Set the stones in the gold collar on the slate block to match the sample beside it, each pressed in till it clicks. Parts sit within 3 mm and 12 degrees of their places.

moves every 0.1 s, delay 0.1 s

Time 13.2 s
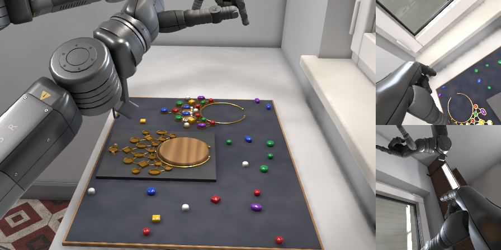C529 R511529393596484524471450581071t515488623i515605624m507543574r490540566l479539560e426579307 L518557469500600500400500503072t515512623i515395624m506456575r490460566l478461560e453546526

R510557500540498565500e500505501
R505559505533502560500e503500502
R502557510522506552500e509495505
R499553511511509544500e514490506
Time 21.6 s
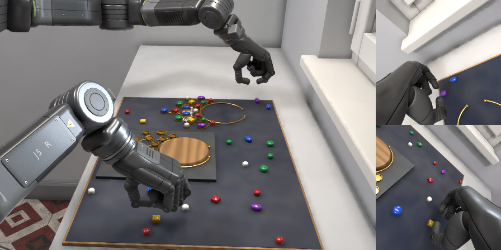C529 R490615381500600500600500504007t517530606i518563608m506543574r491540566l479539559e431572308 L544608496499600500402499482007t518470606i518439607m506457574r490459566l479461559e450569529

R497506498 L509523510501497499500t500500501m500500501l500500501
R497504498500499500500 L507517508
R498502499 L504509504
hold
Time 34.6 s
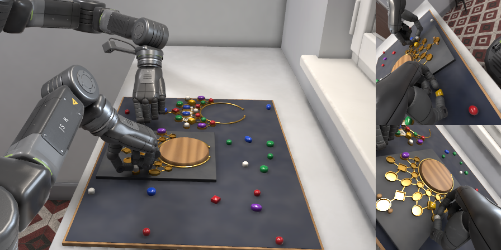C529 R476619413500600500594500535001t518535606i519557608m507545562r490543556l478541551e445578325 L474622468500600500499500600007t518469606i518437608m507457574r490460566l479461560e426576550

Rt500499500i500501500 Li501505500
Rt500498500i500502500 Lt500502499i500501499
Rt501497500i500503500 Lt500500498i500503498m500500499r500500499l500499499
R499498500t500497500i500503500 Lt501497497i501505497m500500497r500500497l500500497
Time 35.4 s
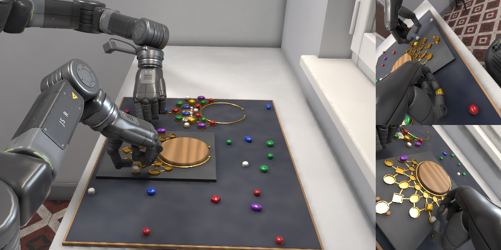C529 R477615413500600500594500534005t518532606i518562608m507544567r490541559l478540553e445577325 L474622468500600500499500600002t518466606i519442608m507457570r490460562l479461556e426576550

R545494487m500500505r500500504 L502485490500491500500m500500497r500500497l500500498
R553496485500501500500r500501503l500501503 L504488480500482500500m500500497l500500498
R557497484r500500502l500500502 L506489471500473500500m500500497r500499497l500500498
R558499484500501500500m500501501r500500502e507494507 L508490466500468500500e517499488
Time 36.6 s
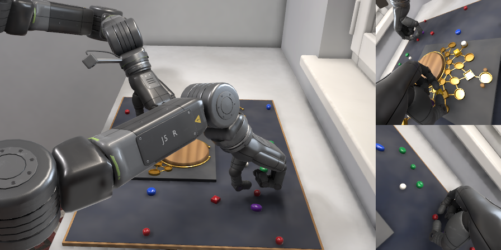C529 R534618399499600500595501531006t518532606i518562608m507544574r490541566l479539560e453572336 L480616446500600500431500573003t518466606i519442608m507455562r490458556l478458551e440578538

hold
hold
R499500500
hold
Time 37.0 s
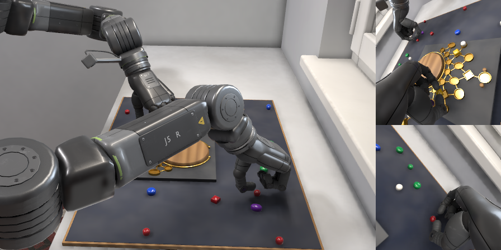C529 R535618398500600500595500531006t518532606i518562608m507544574r490541566l479539560e454572337 L480616446500600500432500573003t518466606i519442608m507455562r490458556l478458551e440579538

hold
L499500500
hold
L499500500
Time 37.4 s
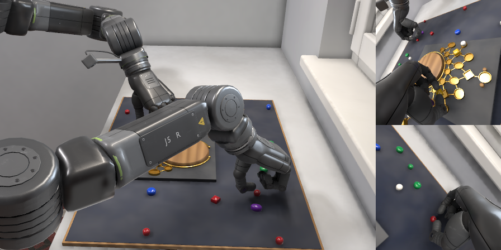C529 R535619398500600500595500531006t518532606i518562608m507544574r490541566l479539560e454572337 L480616446500600500432500573003t518466606i519442608m507455562r490458556l478458551e440579538

hold
hold
R499505501 L499504499500501500500
R499510502 L499508499500503500500
R499510502 L499508499
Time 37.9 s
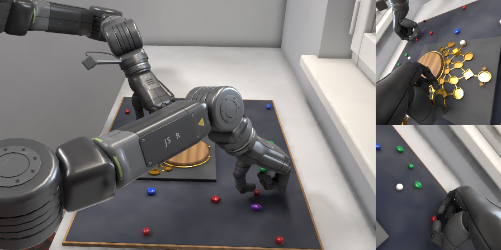C529 R535620399500600500595500531006t518532606i518562608m507544574r490541566l479539560e454572337 L480617446500600500432500573003t518466606i519442608m507455562r490458556l478458551e439579539

hold
R499499500
hold
hold
hold
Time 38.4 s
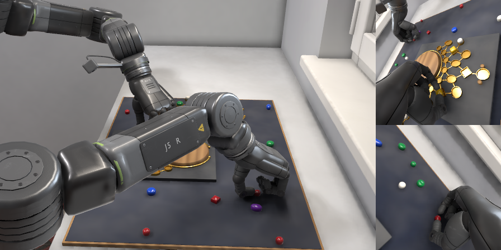C529 R535622399500600500595500531006t518532606i518562608m507544574r490541566l479539560e454574338 L480619446500600500434500575003t518466606i519442608m507455562r490458556l478458551e439580538

R500499499t499502501i500497500 Lt500495498i500505498
R500500499t500505501i501495500 L499500499t500498499i500502499
Rt500504500i501495499 Lt500501500i500499500
Rt500503500i501494500 Lt500502500
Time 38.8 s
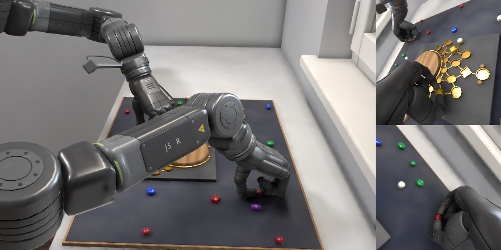C529 R535622399500600500595500531001t518535607i518559608m507544574r490541566l479539560e454574338 L480619446500600500434500575003t518466606i518442608m507455562r490458556l478458551e439580538

Rt500499499i500498499 Lt500503501i500497500
Rt500502498i500496498m500500498r500500498l500500498 L499497500t500502500i500498500
Rt501505496i501495496m500500497r500500497 L499490500i500498500m500501505r500502503l500501501
Rm500500497l501500497 L498483503m500501506r500502506l501502505
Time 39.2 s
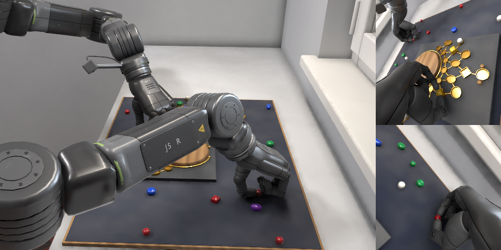C529 R535622399500600500595500531001t517534606i518557608m507544573r490541565l479539559e454574338 L480619446500600500434500575007t518469606i518439608m507455562r490458556l478458551e439580538

R499493500t501506497i501494497m500500497r500500497 L492483515500503500500t500499500m500500506r500502506l500501504
R497487501m500500497r500500497l501500498 L485488531500506500500m500500506r500500503l500501503
R486484510500499499500m500500497l500500498 L478495546500509500500m500501505r500500502l501502503
R472486521500497500500m500500497r500500497l500500498 L473500555500510500500m500501504r500500502
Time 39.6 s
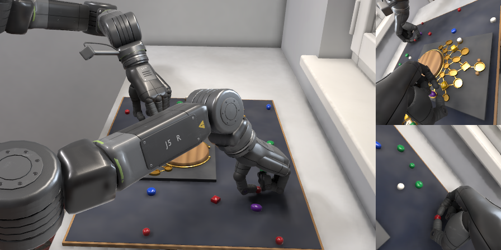C529 R535619399500600500595500531001t518535606i518557608m507544569r490540561l479539556e454573338 L477614453500600500437500578006t518468606i519439608m507456571r490460562l478460555e435576543

R460488531500496500500 L472505558500511500500r500500502l501501502
R453488536500496500500m500500497r500501497l500501498e499498498 L472510556500511500500r500500502l500500501
R449490539500496500500e501498502 L478512546500509500500r500500502
R449492539500496500500m500500497r500501498l500501498e503499506 L483511534500506500500i499499500l500499501
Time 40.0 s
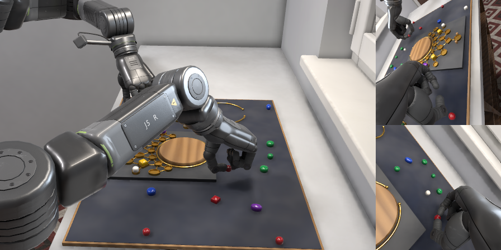C529 R519615411501600500594500535001t518535606i518557608m507544565r490541558l479540553e453573336 L466616475501600500449501586005t518468606i519438608m507457574r490460565l479462558e412568558

R448496540501496501500e505503511 L491507519
R449499540501496501500 L496503507501502501500l500499501
R449502539500496501500m500501499r499501499l500501499
R450504538500496501500
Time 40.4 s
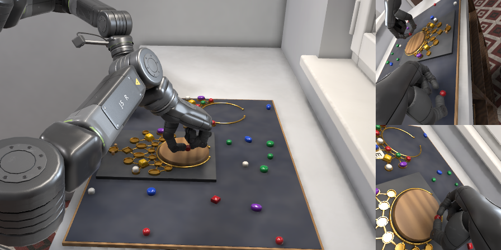C529 R499614426500600500592500540001t518535606i518557608m507544563r490541557l479541552e454573339 L463619482500600500453500588005t518468606i518438608m507457574r490460566l479461559e402563562

R458504532500496500500
R468502524500497500500
R482501512
hold
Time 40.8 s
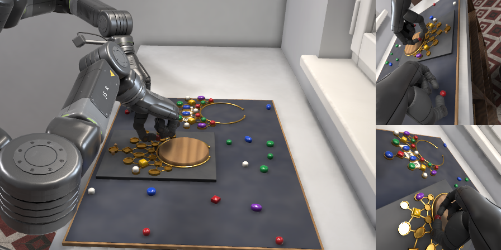C529 R485616438500600500590500544001t518535606i518557608m507545563r490542556l478542551e456577347 L463619482500600500453500588005t518468606i518438608m507457574r490460566l479461559e403563562

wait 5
L499498499
hold
hold
R499505501e500500501 L499505498
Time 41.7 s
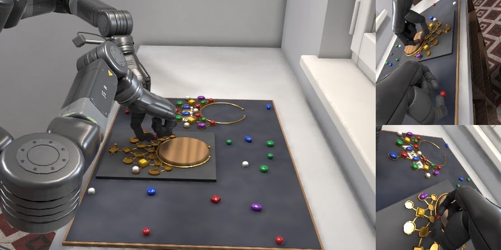C529 R484616438500600500590500544001t518535606i518557608m507545563r490542556l478542551e457577348 L463619482500600500453500588005t518468606i518438608m507457574r490460566l479461559e403563562

R499509502 L498510497
R499508501
R499503500 L499503499
L499499499
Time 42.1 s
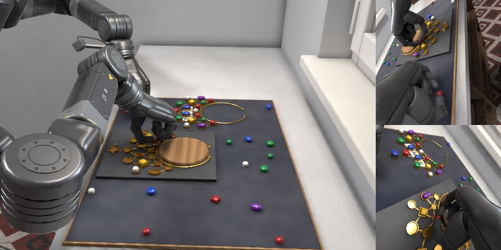C529 R484619439500600500590500544001t518535606i518557608m507545563r490542556l478542551e456578348 L463622481500600500453500588005t518468606i518438608m507457574r490460566l479461559e403564562

hold
hold
R499500499t500503499i500497498 L499500500t500495500i501505500
Rt501500500i500499500
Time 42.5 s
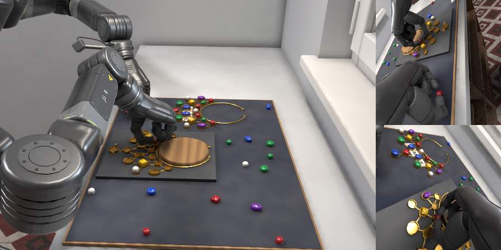C529 R484619439500600500590500544001t518535606i518557608m507545563r490542556l478542551e456578348 L463622481500600500453500588005t518468606i518438608m507457574r490460566l479461559e403564562

Rt500499500i500501500 Li501505500
Rt500498500i500502500 L500500499t500503500i500501500
Rt500497500i500503500 Lt500500499i500503498r500500499
R499498499t500497500i500503500 L499500499t500498498i500504497m500500497r500500497l500500498
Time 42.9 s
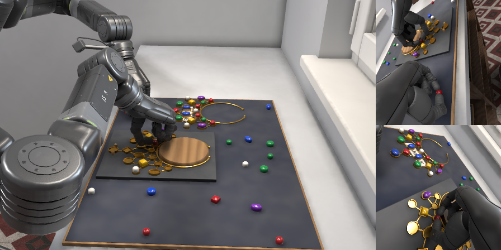C529 R484619439500600500590500544003t518533606i518559608m507545563r490542556l478542551e456578348 L463622481500600500453500588001t518465606i519442608m507457574r490460566l479461559e403564562

R499490499t500499500i500503500m500499504r500500503l501498502 Li500503498
R501483498500499500500m500498507r500499504l501497503 L499498499t500497499m500500497r500500497l501500497
R510483489500495500500m500498507r501497505l500498505 L499493499t500496499i500504499m500500497r500500497
R521490477500489500500m499500506r500499505 L500487497i501504498m500500497l501499498
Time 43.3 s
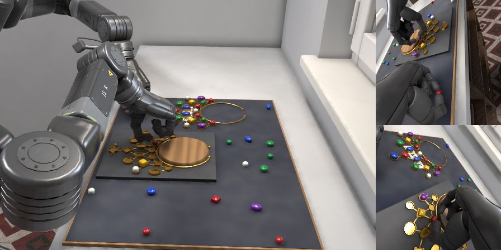C529 R484615438500600500589500545006t518532606i518562608m507543568r490541559l479539554e457577348 L463622481500600500453500588001t518465606i518442607m507457570r490460562l479461557e403564562

R532494465500484500500m499500505r500500504l500500502 L504485485500499500500i501505498m500500497r500499497l500500498
R537496459501481500500r500501503l501500502 L510486470t501495498m500500497l500500498
R540496457501480500500m500500502r500500502 L515488456500499500500t501494497i501506497m500500497r500499498l500500498
R541498456501479500500i499500500r500500502l501500502 L519488449r500499498l500499498e554521473
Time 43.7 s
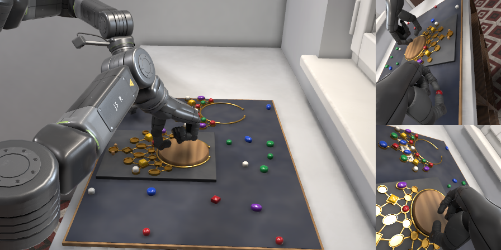C529 R496613426499600500578501563006t518532606i518562608m506543574r490541564l479539557e453573337 L465617474500600500452500588001t518465606i519442608m507456566r490459559l479460554e408566560

R541500456500479499500l500500502 L519490445500499499500m500499498e557519467
R540502456500479499500t500500501 L519492445
R539505457500479500500 L519495444500499499500m500499498r499499498l500499499
R539506458500479500500 L519497444500499500500
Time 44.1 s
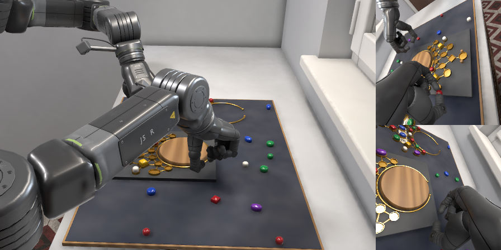C529 R513614409500600500558500582006t518532606i518562608m506543574r490541566l479539559e450572330 L473614454500600500451500587001t518465606i518442608m507456564r490458558l479459552e429574548

R539509458500479500500 L519501444500499500500
R538510459500480499500 L518503447
R531508466500483499500 L515503455500499499500
R522506475500487499500 L510503467
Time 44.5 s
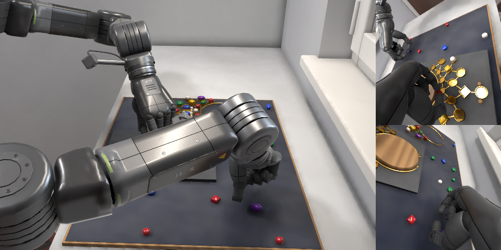C529 R529618394499600500534500594006t518532607i518562608m506543574r490541566l478539559e453573335 L481615433499600500450499587001t518465606i518442608m507455563r490458556l478459552e447579530

R512502487 L505501482499499499500
R504500495
hold
L499499500
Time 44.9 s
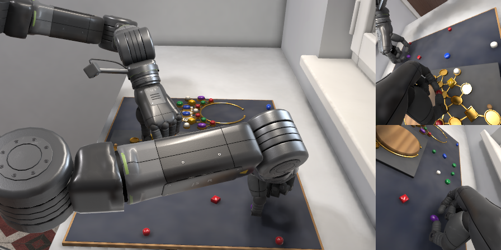C529 R533619389500600501526499597006t518532607i518562608m506543574r490541566l478539559e456572343 L484616426500600500449500586001t518465606i518442608m507455563r490458556l478459552e452581522

hold
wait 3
R498499501
hold
hold
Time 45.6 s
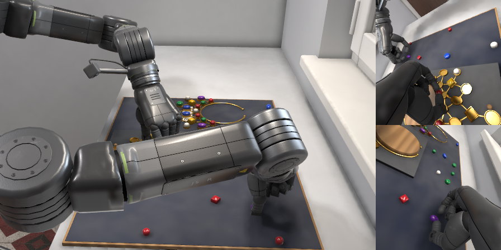C529 R533619389500600500526500597006t518532607i518562608m506543574r490541566l478539559e456572343 L484616426500600500449500586001t518465606i518442608m507455563r490458556l478459552e452581522

hold
R499504500500502500500 L499505501
R500509501500504500500 L499510501
R500509501500504500500 L498509501
L499503500
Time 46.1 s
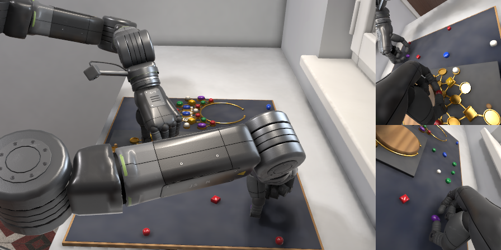C529 R533621389500600500528500596006t518532607i518562608m506543574r490541566l478539559e456573342 L484618426500600500449500586001t518465606i518442608m507455563r490458556l478459552e451582522

hold
hold
R498499500t500505500i501495500 L499500500t500497499i501503499
R498500500 Lt501500500i500501500
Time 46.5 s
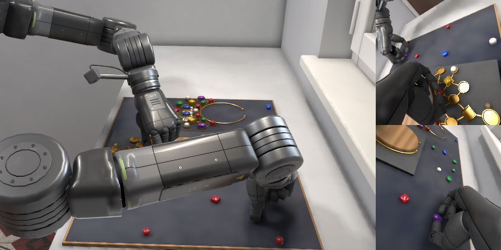C529 R533622389500600500530500595006t518532607i518562608m506543574r490541566l478539559e456573342 L484619426500600500449500586001t518465606i518442608m507455563r490458556l478459552e451583522

Ri501494500 Lt500501500i500499500
Rt500499499i500499499 Lt500502500i499498500
Rt500501498i500497497m500500499r500500499l500500499 Lt500503500i500497500
R499500500t501504497i501495496m500500497r500500497l501500497 L499498500i500496500m500500502r500501501l500501501
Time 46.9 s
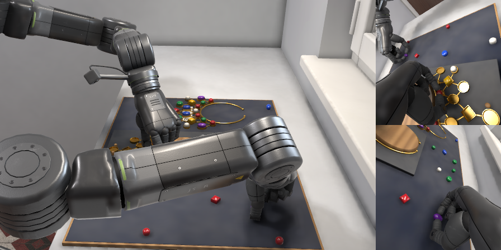C529 R533622389500600500530500595002t518534607i518559608m506543574r490541566l478539559e456574342 L484619426500600500449500586003t518466606i518441608m507455563r490458556l478459552e451583522

L499491500m500501506r500503503l501502503e503492500
R499498500t500505498i501494498m500500497r500500497l501501497 L501483501r500501506l501502503
R499492500t500505498m500500497r500500497l501501497 L513483506m500500506r500501505l501501505
R497486502m500500497e500491498 L527488512500501500500t499500500m499500506
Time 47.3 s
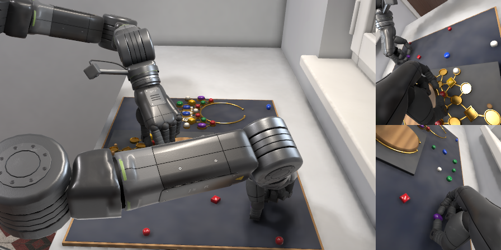C529 R533622389500600500530500595001t518535606i519558608m506543570r490540562l479539556e456574342 L484615426500600500449500586006t518468606i518438608m507456568r490460561l479461555e452581522

R485484508500498500500t501506498i501494497m500500497r500500497l500500498 L541493518r500500502l500500503
R469486515500495500500 L549495521500501500500r500500502
R453487523500492500500m500500497r500501497l500500498 L551500523500501500500m500500501r500500502l500500502
R445487527500491500500 L552503523r500500502
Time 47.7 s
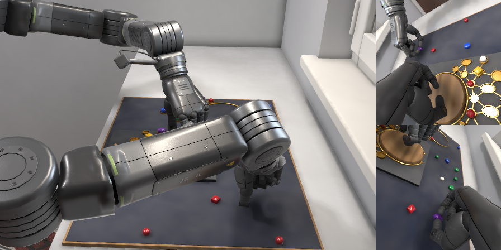C529 R524616394500600500525500597001t518535606i518558608m506543566r490541559l479540553e452572334 L503613435499600500451500587006t517468606i518437608m506456574r490460564l478461559e453577522

R440490529500490500500m500500497r500501498l500501499e486502476 L551508523500501499500r500500502
R440494530500490501500e488502481 L549511522500502499500
R440499530500490501500e490504486 L541512518
R442503529500490501500m500502499r499501499l500501499e492506491 L530509513
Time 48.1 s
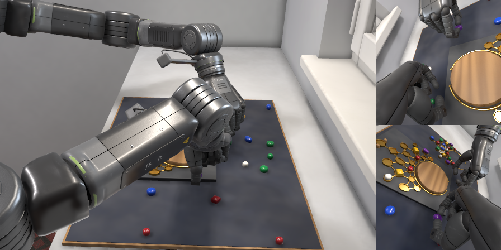C529 R504614404501600500514500599001t518535606i518558608m506543564r490541557l479541552e448573327 L520617442499600500452500588006t517468606i518437608m506456574r490460566l478461560e454577519

R450504525501492501500 L516504507
R463503518501494500500
R479502511
hold
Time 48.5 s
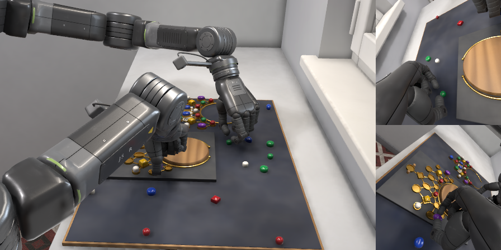C529 R486616412501600500504500600002t518535606i518558608m506545563r490542556l478541551e445575324 L526619445500600500453500588006t517468606i518437608m506456574r490460566l478461560e456577516

hold
R499499500
L499499500
R499501500500499500500 L499502500
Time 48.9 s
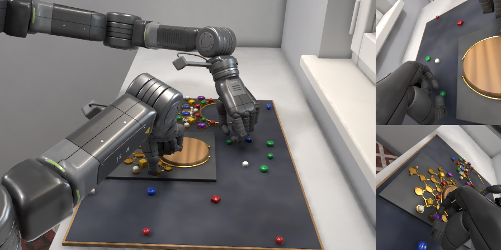C529 R486616413500600500504500600002t518535606i518558608m506545563r490542556l478541551e445576324 L526619445500600500453500588006t517468606i518437608m506456574r490460566l478461560e456577516

R499506501 L499507499
R499508502 L498510499
hold
hold
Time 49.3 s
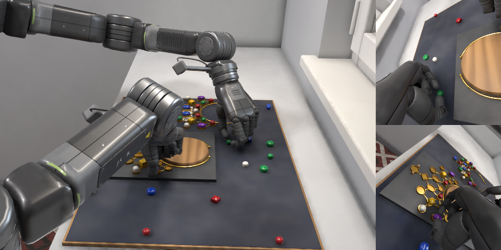C529 R486618413500600500503500600002t518535606i518558608m506545563r490542556l478541551e445577324 L525622445500600500453500588006t517468606i518437608m506456574r490460566l478461560e456579515

hold
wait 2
Rt500503499i501497499 L500499500t500495500i500506499
R500500500t501500500i500499500 L500500499
Rt500499500i500501500 Li500505500
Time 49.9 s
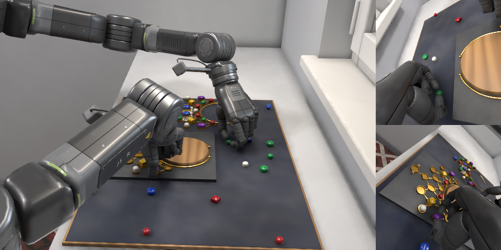C529 R486619413500600500503500600002t518534606i519558608m506545563r490542556l478541551e445577325 L526622445500600500452500588002t517466606i518440608m506456574r490460566l478461560e456579515

Rt500498500i500502500 Lt500502500i500501500
Rt500497500i500503500 Lt501500499i501502499m500500499r500500499l501500499
R499498500i500503500m500500501 Lt501499498i501503497m500500497r500500497l501500497
R499490500i499503500m500499505r500499504l501498503 Lt501497499i501504498
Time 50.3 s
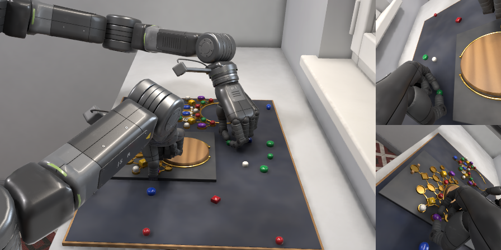C529 R486619413500600500503500600005t518532606i518560608m506545563r490542556l478541551e445577325 L526622445500600500453500588001t517466606i519442608m506456573r490460565l479461559e456579515

R497483500t499499500m500498507l501498505 L498498501m500500497r500500497l500500497
R487483495500504500500m500498508r501497504l500499504 L498492501m500500497r500499497
R474490488500509500500m500500506r500499505l500500502 L497487499t500497499m500500497l500499498
R462496482500513500500m500500502l500500502 L487484492500496500500t500496499
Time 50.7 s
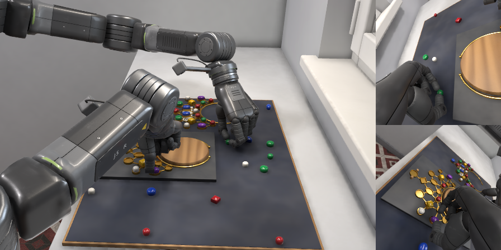C529 R483614412500600500506500600007t518531606i518563608m506543571r490540561l478540555e445575323 L525621445500600500452500588001t518465606i519443607m506456569r490460561l479461556e456579515

R456501479500515500500m500501502r500501503e468495466 L474485485500492500500t500495498i500504498m500500498r500499498l500499498
R453505478500516500500r500500502l500500502e465495466 L461487478500488500500i500505498m500499498
R454509479500516500500 L455488475500486500500t501494497m500499497r500499498l500499498
R462511483500513501500m500500501r500500501l500500502 L451492472500484500500i501506497r500499498l500499498
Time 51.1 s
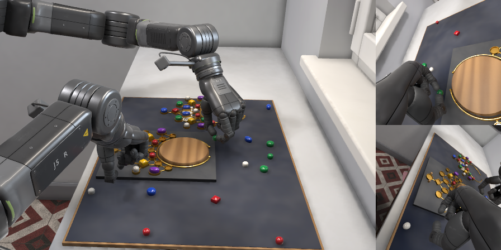C529 R467615404500600500526500597007t517531606i518563608m506544573r490540565l478540558e433573311 L515616438500600500443500582001t517465606i518443608m506456566r490459559l478459554e454577519

R473509488500510501500 L452494472500484500500t501493497m500500498r500499498e500500498
R485505494l501500501 L451499472500484501500
R493502498500502500500 L452502473500484501500m500500498r500499498l500500499
L459505478500486501500
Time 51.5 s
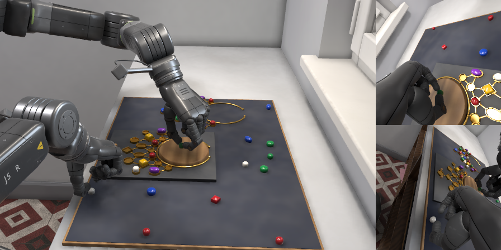C529 R457618399500600500537500593007t517531606i518563608m506543574r490540566l479539559e423573303 L497614427500600500427500568001t518465606i518443608m506455564r490458557l478458552e454578519

L470504483499490500500
L483502491500494500500
L493500497500498500500
hold
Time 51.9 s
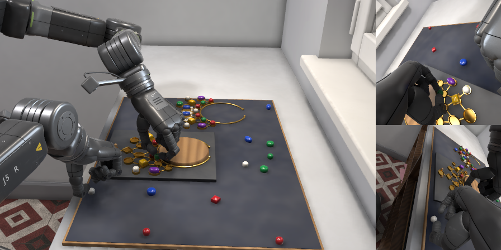C529 R457619399500600500537500593007t517531606i518563608m506543574r490540566l479540559e423574303 L487616421500600500419500559001t518465606i518443608m506455563r490457556l478458551e455582514

hold
hold
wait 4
R499505502 L500505501
R498510502 L501510500
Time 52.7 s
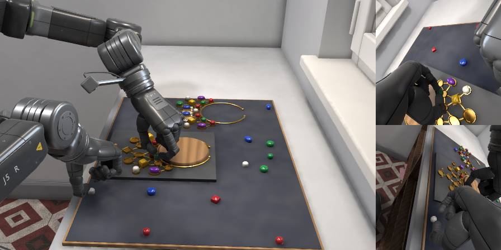C529 R457619399500600500537500593007t517531606i518563608m506543574r490540566l479540559e423574303 L487616421500600500419500559001t518465606i518443608m506455563r490457556l478458551e455582513

R498510502 L501509500
L500503500
hold
hold
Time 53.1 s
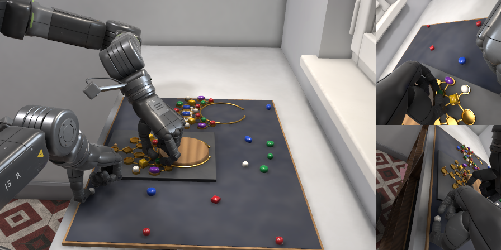C529 R457622400500600500537500593007t517531606i518563608m506543574r490540566l479540559e423575303 L487619421500600500419500559001t518465606i518443608m506455563r490457556l478458551e455583513

hold
hold
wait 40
Rt500502500i500497499 L499500501t500495497i501505497
R500500500t500505500i501494499 Lt500498499i500502499
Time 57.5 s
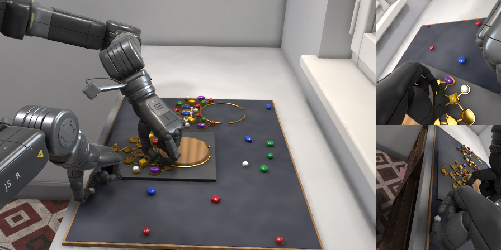C529 R457622400500600500537500593007t517531606i518563608m506543574r490540566l479540559e423575303 L487619421500600500419500559001t518465606i518443608m506455563r490457556l478458551e455583513

Lt500501500i500499500
Ri501495500
Rt500497500i500499500 Lt500503500i500498500
Rt500499499i500498499m500500499 L500498501t500504501i500497500
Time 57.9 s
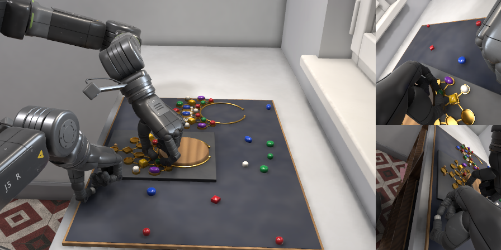C529 R457622400500600500537500593001t517535606i519558608m506543574r490540566l479540559e423575303 L487619421500600500419500559002t518465606i518442608m506455563r490457556l478458551e455583513

Rt500501498i500497498m500500497r500500497l500500498 L500491501
L502484501t500503501
Rt501503499i501497499m500500497r500500497l500500497 L514483503500498500500i500498500m500500502r500501501l500501501
R499498501i501496498m500500497r500500497 L530489505500496500500t500499500m500501506r500501502e506489497
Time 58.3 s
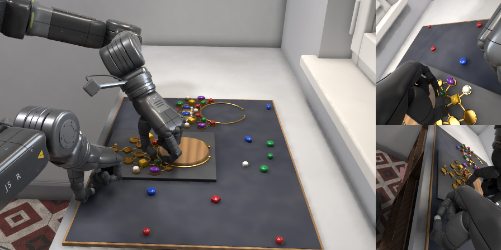C529 R457622399500600500537500593001t517534605i519557607m506544572r490540564l479540558e423575303 L488617421500600500419500559007t518469607i518439608m506455563r490457556l478458551e455582513

R499493501t501504499m500500497l500501498 L546494508500494500500r500502506l501502505
R501487503500501500500t500504499i500495498m500500497r500501497l500501498 L555495509500494500500m500500506r500501504l501501504
R510483514500505500500m500500497l500501498 L558496510500493499500m500500506r500503504l501502504
R520484528500510500500 L558499510500493499500r500502503l501501503
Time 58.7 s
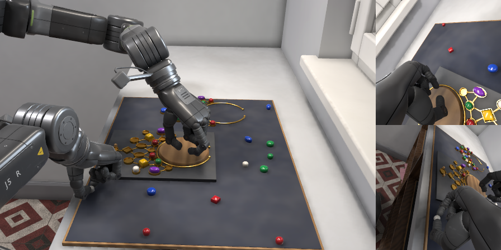C529 R458620400500600500537500593001t518534606i519557607m507544568r490540561l478540555e424575304 L503614424499600500415499553006t518468607i518438608m506456569r490459561l478461555e458578511

R532486541500515500500t500506497i501494497m500501498r500501498l500500498 L559503511500492499500m500500503r500501503
R539488549500518500500 L559506511499493499500e508494478
R542493553500520499500t500507497i501493497m500501498r500501498l500501498 L559509511499493499500r500499501l500500501e508494475
R540498553500520499500 L556510510500493499500r500499501e508494470
